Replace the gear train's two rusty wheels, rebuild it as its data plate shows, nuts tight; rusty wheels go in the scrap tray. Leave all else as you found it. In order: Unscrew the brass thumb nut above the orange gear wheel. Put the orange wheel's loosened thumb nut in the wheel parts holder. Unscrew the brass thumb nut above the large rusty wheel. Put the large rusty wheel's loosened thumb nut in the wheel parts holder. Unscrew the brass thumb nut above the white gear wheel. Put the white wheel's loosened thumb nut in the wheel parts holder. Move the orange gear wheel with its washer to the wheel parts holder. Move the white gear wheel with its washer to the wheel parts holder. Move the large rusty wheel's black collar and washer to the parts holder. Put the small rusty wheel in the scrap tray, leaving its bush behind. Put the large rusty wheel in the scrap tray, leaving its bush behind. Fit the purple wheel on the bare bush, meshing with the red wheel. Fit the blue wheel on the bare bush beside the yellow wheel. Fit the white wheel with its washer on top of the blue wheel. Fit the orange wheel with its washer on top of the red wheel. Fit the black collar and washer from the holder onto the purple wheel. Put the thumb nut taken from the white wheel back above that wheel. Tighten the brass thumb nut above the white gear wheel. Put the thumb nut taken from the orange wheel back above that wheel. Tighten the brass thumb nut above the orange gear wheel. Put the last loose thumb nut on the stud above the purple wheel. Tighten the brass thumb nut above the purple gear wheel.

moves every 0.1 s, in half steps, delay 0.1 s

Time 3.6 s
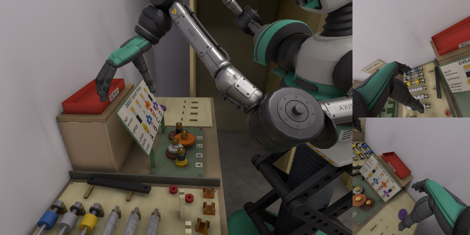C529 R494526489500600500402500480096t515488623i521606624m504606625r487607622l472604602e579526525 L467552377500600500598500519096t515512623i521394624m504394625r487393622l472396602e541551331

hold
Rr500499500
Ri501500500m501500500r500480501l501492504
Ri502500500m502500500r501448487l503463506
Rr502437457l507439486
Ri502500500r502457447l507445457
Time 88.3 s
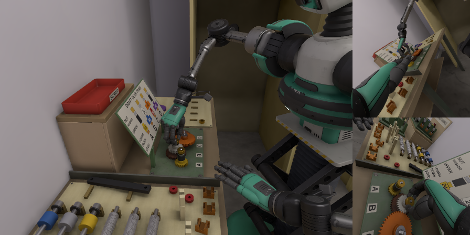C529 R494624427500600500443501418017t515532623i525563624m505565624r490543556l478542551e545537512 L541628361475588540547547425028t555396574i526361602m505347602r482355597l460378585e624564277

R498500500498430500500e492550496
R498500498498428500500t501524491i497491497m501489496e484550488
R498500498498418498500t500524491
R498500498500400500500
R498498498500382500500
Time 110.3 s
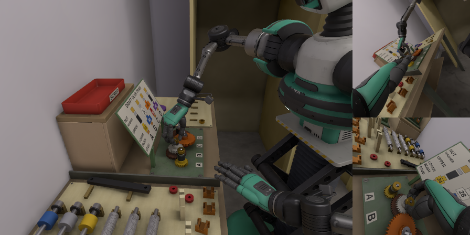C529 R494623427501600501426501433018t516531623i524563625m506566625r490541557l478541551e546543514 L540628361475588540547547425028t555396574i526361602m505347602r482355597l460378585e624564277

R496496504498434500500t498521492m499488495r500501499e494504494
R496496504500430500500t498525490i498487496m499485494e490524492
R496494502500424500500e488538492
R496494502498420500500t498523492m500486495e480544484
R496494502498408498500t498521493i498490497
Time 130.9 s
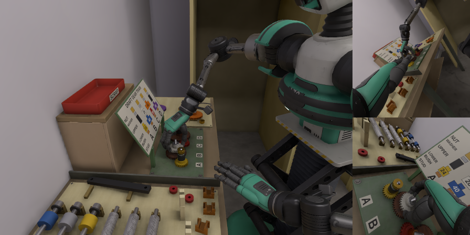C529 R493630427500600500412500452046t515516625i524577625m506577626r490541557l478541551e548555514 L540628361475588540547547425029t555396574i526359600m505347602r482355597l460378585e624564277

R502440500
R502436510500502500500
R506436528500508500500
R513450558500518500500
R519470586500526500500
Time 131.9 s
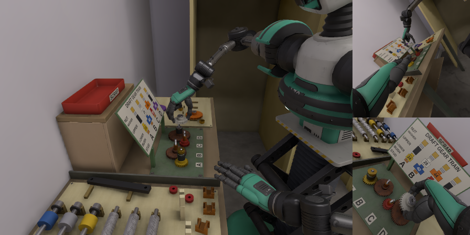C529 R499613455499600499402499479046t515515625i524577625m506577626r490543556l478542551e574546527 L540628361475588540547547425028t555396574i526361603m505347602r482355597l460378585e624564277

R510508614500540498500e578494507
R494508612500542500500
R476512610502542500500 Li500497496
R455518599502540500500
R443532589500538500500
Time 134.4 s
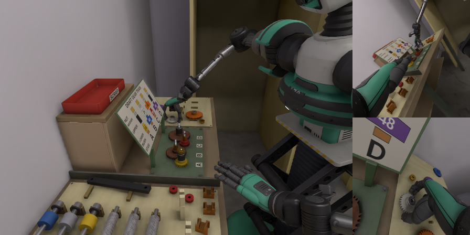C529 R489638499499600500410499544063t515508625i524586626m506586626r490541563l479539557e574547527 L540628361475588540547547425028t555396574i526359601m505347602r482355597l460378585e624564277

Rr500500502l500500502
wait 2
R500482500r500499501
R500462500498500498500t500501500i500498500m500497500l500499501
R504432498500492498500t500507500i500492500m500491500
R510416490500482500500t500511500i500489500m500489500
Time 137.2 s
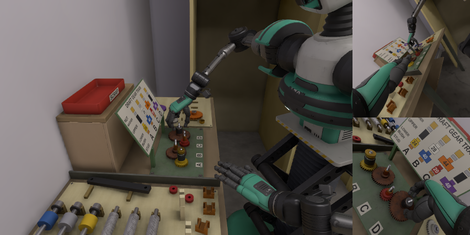C529 R498627459500600500405500468041t515519624i524575625m506575625r490540566l479539560e573547526 L540628361475588540547547425029t555396574i526359600m505347602r482355597l460378585e624564277

R500514500
hold
hold
Rt500503500i500498500m500497500
Rt500508500i500492500m500492500
Rt500505500i500498500m500498500
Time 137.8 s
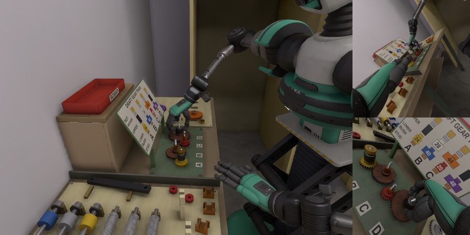C529 R497631459500600500405500468040t515519624i524575625m506574625r490540566l479539560e571548526 L540628361475588540547547425029t555396574i527359600m505347602r482355597l460378585e624564277

Rt502522495i499490498m499490497r500501498l500501498
Rt500502500i500497500m500496500r500501500l500501500
Rt500496501
Rt501512497i499495499m500494498r499500500l500499500
Rt504535485i498485495m499486493r500500497l500500498
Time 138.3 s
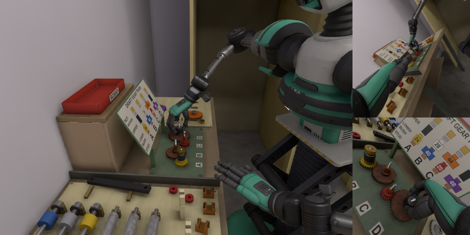C529 R497630459500600500405500468025t515527624i524568625m506567625r490541566l479540559e571548526 L540628361475588540547547425029t555396574i527359600m505347602r482355597l460378585e624564277

Rt505541480i498482493m499482491
Rt504535483m500483492r500500497l501500497
Rt503534484i497481493m500482492r500500497l501501498
Rt503532486i497483494m500483493l501501498
Rt502528488i497485495m500485494r500500497l500500498
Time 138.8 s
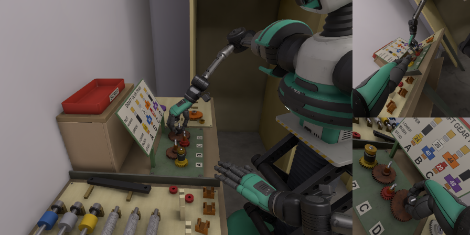C529 R497631459500600500405500468019t516531623i525566624m506566624r490540562l479540556e571548526 L540628361475588540547547425029t555396574i527359600m505347602r482355597l460378585e624564277

Rt501524491i498488497m500488496l500500498
R500498500t501518494i498491498m500491497r500501497l500500498
R500494500t500516495i498492498m500492497l500501498 Li500500499
R500482500t500513496i498493498m500493498r500501498l500501498
R500466500t500512497r499501498l500501498
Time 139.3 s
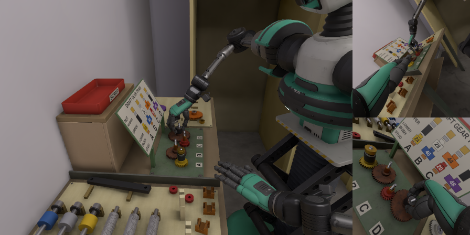C529 R497630459500600500405500468021t515530624i524566625m506566625r490541558l479540553e572548526 L540628361475588540547547425029t555396574i526359600m505347602r482355597l460378585e624564277

R502450500 Li500496495
R502440500t501515496i498492498m500492497r500501499l500501499
R500438514t501517495m500492497r500501499
R497442540
R495458570500502498500t501516495
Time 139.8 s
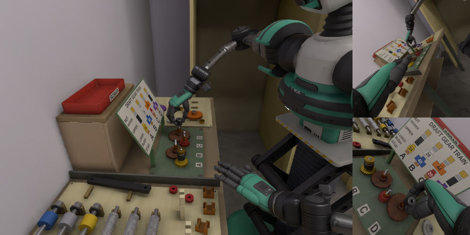C529 R497618460500600500405500468021t515530624i524566625m506566625r490542556l478542551e576546527 L540628361475588540547547425028t555396574i526360601m505347602r482355597l460378585e624564277

R491478596e562492507
R488496614498504500500e558492503
R486506618498504500500e548494501
R482512618500506500500e530496500
R478514616
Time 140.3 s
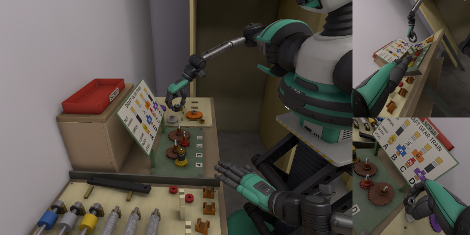C529 R495613483500600499404500471021t515530624i524566625m506566625r490543556l478542551e590543529 L540627361475588540547547425028t555396574i526360601m505347602r482355597l460378585e624564277

R470518612502504500500
R462528607500504500500
R463550589500506500500
R471576562
R483586534
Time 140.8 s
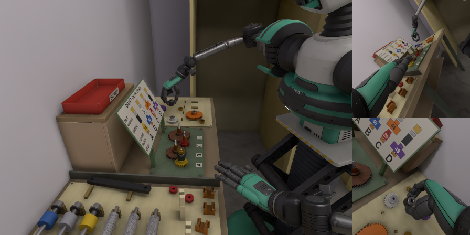C529 R487620510500600499403500475021t515530624i524566625m506566625r490543556l478542551e588543529 L540628361475588540547547425028t555396574i526360601m505347602r482355597l460378585e624564277

R492576514502502500500
R498556504
R502538498
R502522498500500502500
hold
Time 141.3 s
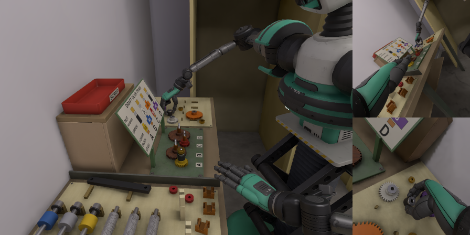C529 R485637515501600500403501477021t515530624i524566625m506566625r490543556l478542551e580546528 L540628361475588540547547425028t555396574i526360601m505347602r482355597l460378585e624564277

R500502500t501508498i499496499m500496499
Rt500501500i500501500m500500501
Rt500499500m500501500
Rt500499500i500502500m500502500
Rt500498500i500502500m500502500
Rt500498500i500503500m500503500
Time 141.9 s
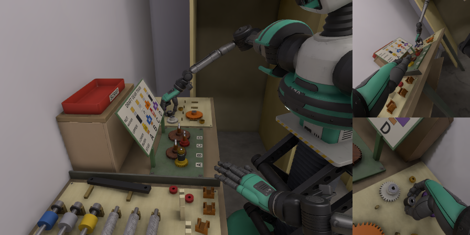C529 R485638515500600500403500477025t515527624i524568625m506568625r490543556l478542551e579546528 L540628361475588540547547425028t555396574i526359601m505347602r482355597l460378585e624564277

Rt500493500i500506500m500506500r500500503l501498502
Ri500505500r500499504l500499503
Ri500503500r500498507l501498506
Rl500499504
Rt500499500r500500504
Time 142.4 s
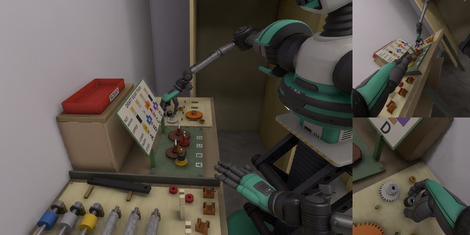C529 R485638515500600500403500477038t515521624i524574625m506574625r490541561l478540555e579546528 L540628361475588540547547425028t555396574i526359601m505347602r482355597l460378585e624564277

Rm501500500r500500502l500500502
Rr500500502
hold
Rr500500502l500500501
R500496500t500497500i500503500m500503500r500499501 L498500502
R502478500t500491500i500508500m500509500 L494500516
R502454500t500486500i500513500m500514500l501500501 L487500534
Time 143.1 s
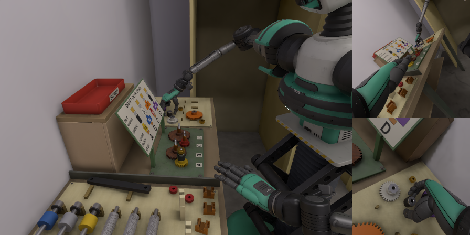C529 R485638515500600500403500477041t515519624i524575625m507575625r490540566l478540559e579546528 L540628361475588540547547425029t555396574i526359601m505347602r482355597l460378585e624565277

R508424494t500483500i500517500m500517500e542492505 L477500560
R516406482t500482500i500517500m500517500 L469500578500502500500
R533412455i500512500l500499500 L465500593
R551434431500502500500 L463500595500502500500
R559460409 L463500597
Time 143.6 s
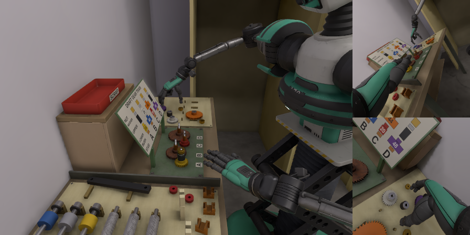C529 R490619509499600500403499477087t515496624i524598625m507598625r490540566l479539559e589543529 L534628379476588540546547425029t555396574i526359601m505347602r482355597l460378585e615578282

R554476397e534492497 L463500597500502502500
R540486387e510502500 L463500597
R526490382500502500500e486512502 L463502595500502500500
R514490378 L463500591
R506490378 L467502585
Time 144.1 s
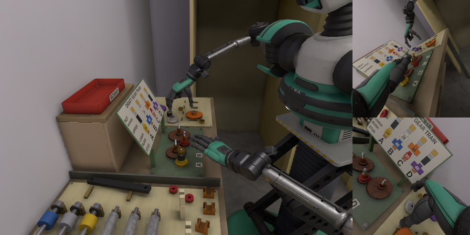C529 R500614482499600500402499478089t515495624i524599625m507599625r490540566l479539559e596542528 L524629402477589540545547424029t555396574i526359600m505347602r482355597l460378585e602600299

R502490382498502498500 L475500566500500502500
R502490390 L483500544
R503492414 L490500522
R501494440
R502498468
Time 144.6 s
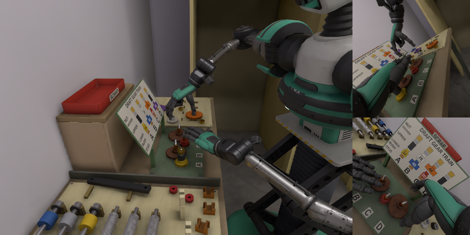C529 R501612456500600500402500479089t515495624i524599625m507599625r490540566l479539559e578545528 L519629415476588540544547424029t555396574i526359600m505347602r482355597l460378585e594607313

R502498488500500502500
hold
R500500502
hold
B499499505
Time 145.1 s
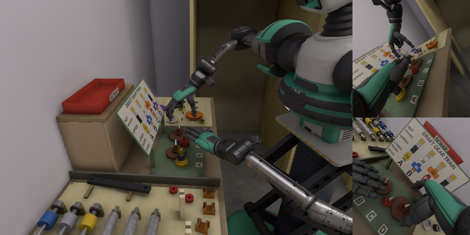C529 R501612454499600500402499479089t515495624i524599625m507599625r490540566l479539559e575546527 L519629415476588540544547424029t555396574i526359600m505347602r482355597l460378585e595607313

B496496518
B492491536
B488486553
L502498502500502500500 B485483564
B484482567
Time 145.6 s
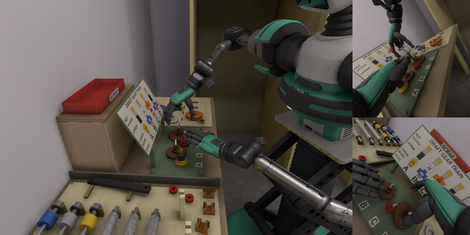C529 R498612445499600500405499469089t515495624i524599625m507599625r490540566l479539559e566546527 L521629409472588538552547429029t555396574i526359600m505347602r482355597l460378585e604607315

L500500500500500500500 B485484563
B488487553
B492491537
B497495518
hold
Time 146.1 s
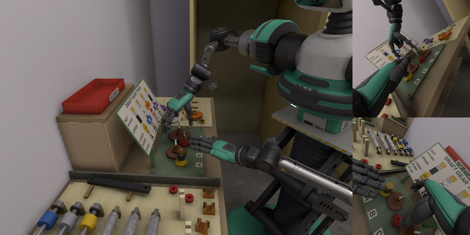C529 R497612432499600499412499452089t515495624i524599625m507599625r490540566l479539559e548546524 L526629400466588532564547439029t555396574i526359600m505347602r482355597l460378585e626607324

hold
hold
hold
Li500500499
hold
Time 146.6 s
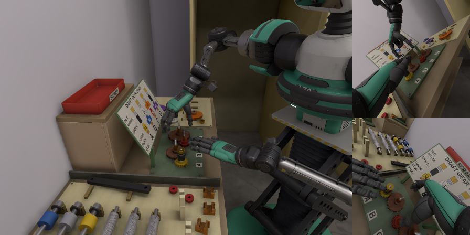C529 R497612432499600499412499452089t515495624i524599625m507599625r490540566l479539559e547546523 L526629400466588532564547439029t555396574i526359600m505347602r482355597l460378585e627607324

hold
Li501496495
hold
hold
R492500488
R484506476
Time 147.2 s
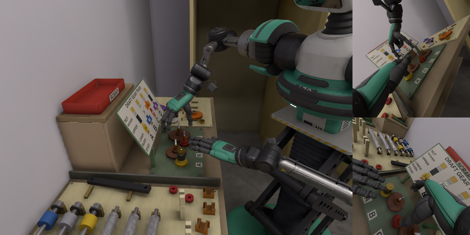C529 R497612432499600499412499452089t515495624i524599625m507599625r490540566l479539559e547546523 L526629400466588532564547439028t555396574i526360601m505347602r482355597l460378585e627607324

R480534474
R486564480
R494584490
R498582496500502500500
R498566500
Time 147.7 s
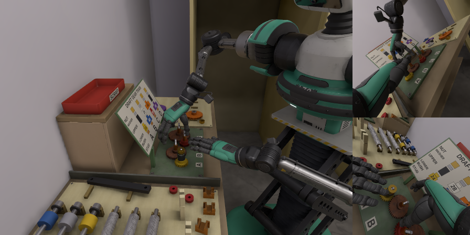C529 R493622427499600500412499452089t515495624i524599625m507599625r490540566l479539559e539549518 L526629400466588532564547439028t555396574i526360601m505347602r482355597l460378585e627607324

R500544500
R500522500
hold
R500500500
hold
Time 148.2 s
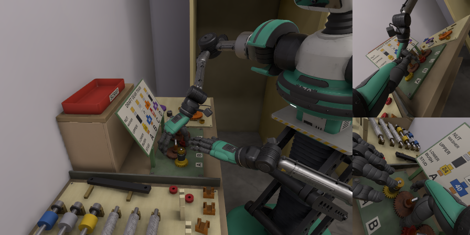C529 R493633428499600500412499453089t515495624i524599625m507599625r490540566l479539559e536551516 L526629400466588532564547439028t555396574i526360601m505347602r482355597l460378585e627607324

hold
R502512500500502500500
R502524500500504500500
R502530502500504500500
R500524500
R500514500
